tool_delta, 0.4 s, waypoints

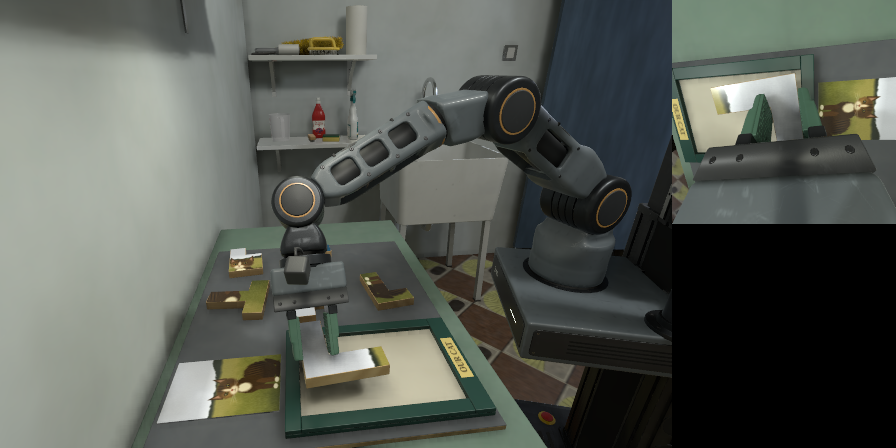R -30 332 375, 12 83 -55, -98 1 -20, 34. Camera 417, 0 39 92, 100 1 0

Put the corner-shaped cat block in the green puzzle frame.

R495507523494500508466
